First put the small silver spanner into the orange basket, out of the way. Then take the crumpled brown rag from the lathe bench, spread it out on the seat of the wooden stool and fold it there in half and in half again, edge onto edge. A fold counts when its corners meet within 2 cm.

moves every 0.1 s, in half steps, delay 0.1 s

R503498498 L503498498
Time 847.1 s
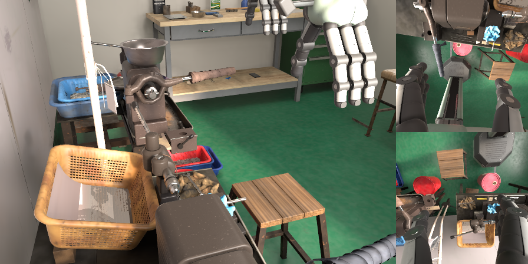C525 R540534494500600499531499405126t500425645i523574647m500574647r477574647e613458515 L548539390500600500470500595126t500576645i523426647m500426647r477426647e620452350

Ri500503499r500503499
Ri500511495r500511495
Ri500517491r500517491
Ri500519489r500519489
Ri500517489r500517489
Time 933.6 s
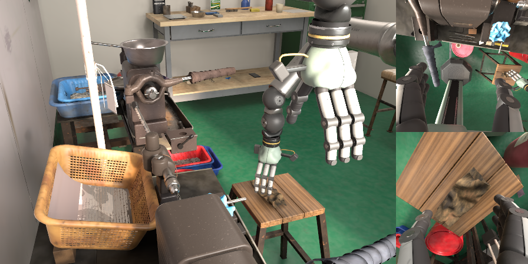C525 R561677530500600500461500408121t500430645i523569647m500569646r477569646e607547545 L548562390500600500470500595126t500576645i523426647m500426647r477426647e620475350

R513494506502464499500i500501500
R511494502500464500500
R514494503500464500500
R512494504500464500500
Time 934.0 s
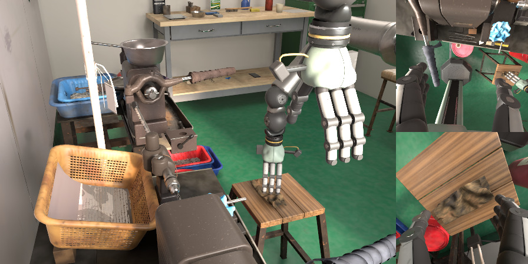C525 R563677531500600500489500401125t500428645i523570646m500570646r477570646e609546546 L548562390500600500470500595126t500576645i523426647m500426647r477426647e620475350

R512494504500464500500
R512494504500464500500
R512494504500464500500
R511496502500468500500
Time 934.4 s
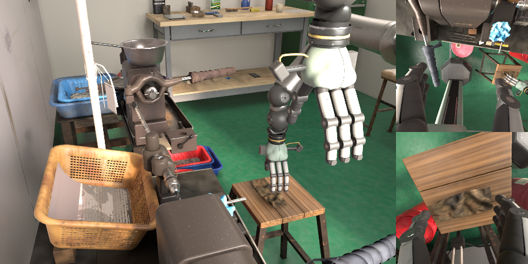C525 R566676532500600500516500401125t500427645i523571646m500570646r477570646e611544546 L548562390500600500470500595126t500576645i523426647m500426647r477426647e620475350

R510496501501474502500
R508496502501480502500
R507496500500486500500
hold
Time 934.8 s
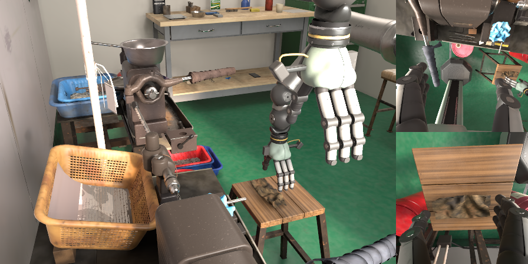C525 R567675533499600500537500407125t500427645i523571646m500570646r477570646e612543547 L548562390500600500470500595126t500576645i523426647m500426647r477426647e620475350

hold
hold
R499502498t500505500i500496500m500496500r500496500
R495508496t500508500i500492500m500493500r500493500
R492510495t500511500i500490500m500490500r500490500
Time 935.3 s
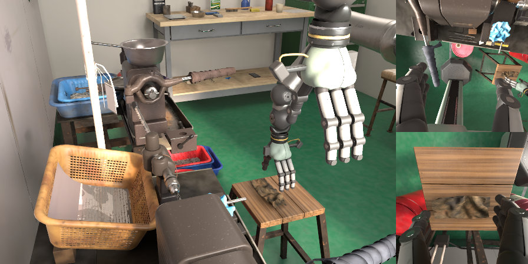C525 R567676532500600500539500408120t500430645i523568647m500568647r477568647e611544546 L548562390500600500470500595126t500576645i523426647m500426647r477426647e620475350

R494510494t500511500i500489500m500489500r500489500
R494510494t500508500i500490500m500490500r500490500
R494508494500502500500t500506500i500495500m500495500r500495500
R494508494i500499500m500499500r500499500
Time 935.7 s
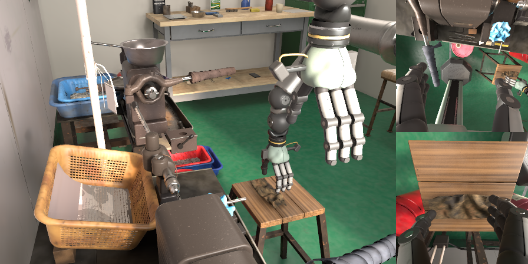C525 R566678532500600500539500408099t500440645i523557647m500557647r477557647e609545546 L548562390500600500470500595126t500576645i523426647m500426647r477426647e620475350

R494510494499500498500t500502501i500496500m500496500r500496500
R494510494t500496500i500498500m500499500r500498500
R495510496t500499500m500498500
R497512495t500502499i500499500r500499500
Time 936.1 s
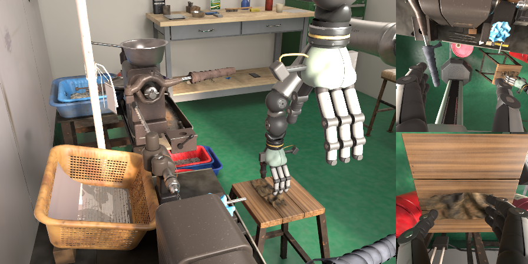C525 R564681530501600499538499408094t500441646i523553646m500553647r477553647e606548545 L548562390500600500470500595126t500576645i523426647m500426647r477426647e620475350

R498512497t500512500i500494500m500494500r500494500
R497512499t500502500i500500501m500499500r500500501
R499512498t500501500i500501500m500501500r500501500
R501512497
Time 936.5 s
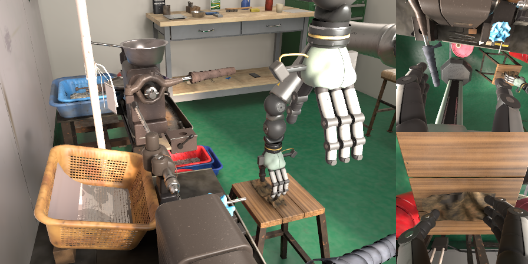C525 R563684530501600499538499408086t500447645i523551647m500551647r477551647e604550544 L548562390500600500470500595126t500576645i523426647m500426647r477426647e620475350

R502512499
R502512499
R501512497
R502512499
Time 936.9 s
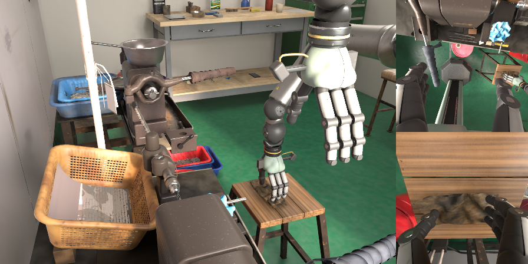C525 R563688530501600499538499408090t500445645i523553647m500553647r477553647e602552544 L548562390500600500470500595126t500576645i523426647m500426647r477426647e620475350

R503512501
hold
hold
hold
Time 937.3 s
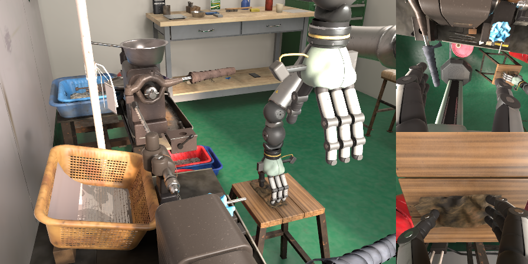C525 R563690530501600500538499408090t500445645i523553647m500553647r477553647e602553543 L548562390500600500470500595126t500576645i523426647m500426647r477426647e620475350

hold
Rt500502500i500498500m500498500r500498500
R501500497t500505500i500495500m500495500r500495500
hold
Ri500495500m500495500r500495500
R502502499i500495500m500495500r500495500
Rt500503500i500495500m500494500r500495500
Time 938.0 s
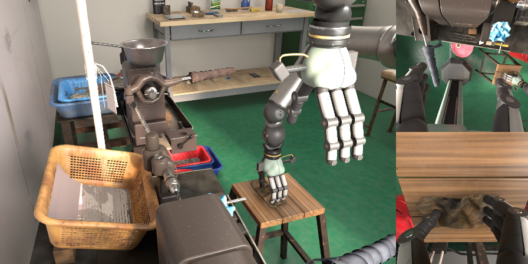C525 R563690530501600500538499408083t500448645i523548646m500549646r477549646e601553543 L548562390500600500470500595126t500576645i523426647m500426647r477426647e620475350

R502500499i500495500r500494500
Rt500504500i500495500m500494500r500494500
Rt500505500i500495500m500495500r500495500
R502502499t500505500i500495500m500495500r500495500
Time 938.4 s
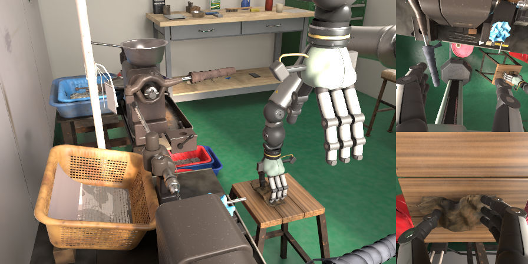C525 R563690530501600499538499408076t500450645i523543646m500544646r477543646e601553543 L548562390500600500470500595126t500576645i523426647m500426647r477426647e620475350

Rt500505500i500495500m500495500r500495500
R502500499t500505500i500495500m500495500r500495500
Rt500505500i500495500m500495500r500495500
Rt500505500i500495500m500495500r500495500
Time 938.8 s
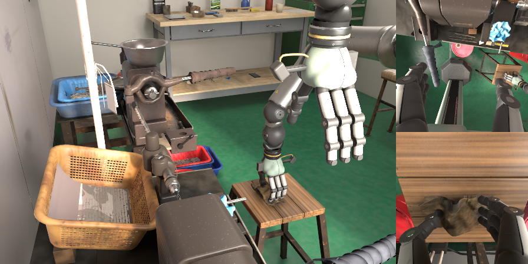C525 R563690530501600499538499408066t500455645i523537646m500538646r477538646e601553543 L548562390500600500470500595126t500576645i523426647m500426647r477426647e620475350

R502502499t500505500i500495500m500495500r500495500
Rt500505500i500495500m500495500r500495500
Rt500505500i500495500m500495500r500495500
R502500499t500505500i500495500
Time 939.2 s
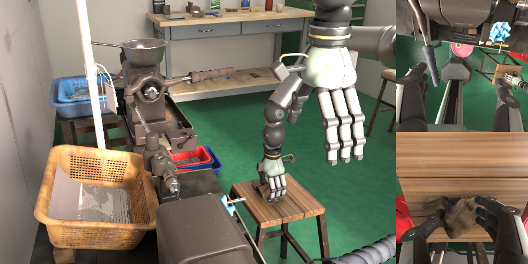C525 R563690530501600499538499408057t500459645i523532646m500533646r477533646e601554543 L549562390500600500470500595126t500576645i523426647m500426647r477426647e620475350

Rt500505500m500496500r500496500
Rt500505500i500496500m500496500r500496500
R501502497t500505500i500496500m500496500r500496500
Rt500505500i500496500m500496500r500496500
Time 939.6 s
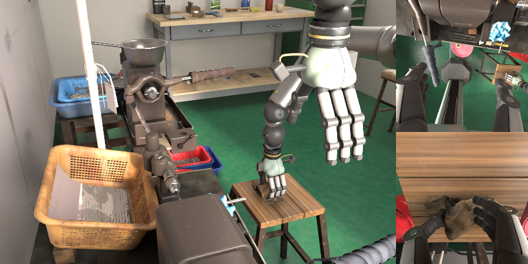C525 R563690530501600500538499408048t500463645i523528646m500529646r477529646e601553543 L548562390500600500470500595126t500576645i523426647m500426647r477426647e620475350

Rt500505500i500496500m500496500r500496500
R502500499i500496501m500496501r500496501
Rt500504501i500496501m500496501r500496501
Rt500505500i500496500m500496500r500496500
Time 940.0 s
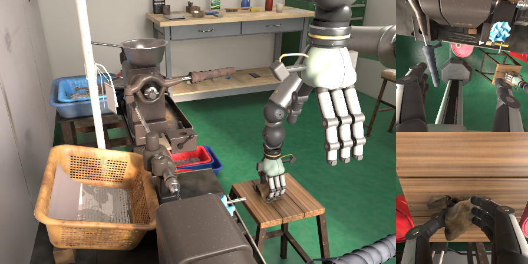C525 R563689530501600500538499408041t500466645i523525647m500526646r477526646e601553543 L548562390500600500470500595126t500576645i523426647m500426647r477426647e620475350

R502502499i500495500m500495500r500495500
Rt500505500i500495500m500495500r500495500
Rt500505500i500495500m500495500r500495500
Ri500495500m500495500r500495500
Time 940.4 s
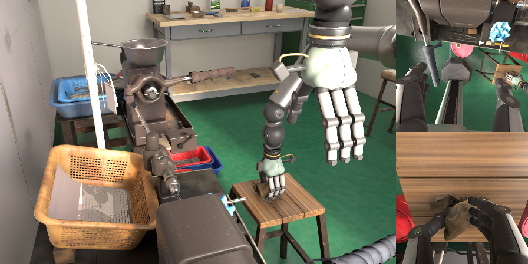C525 R563689530501600500538499408031t500471645i523519647m500520646r477520646e601553543 L548562390500600500470500595126t500576645i523426647m500426647r477426647e620475350

Rt500505500i500495500m500495500r500495500
Rt500505500i500495500m500495500r500495500
R503500498i500495500m500496500r500496500
Rt500504500i500495500m500496500r500496500
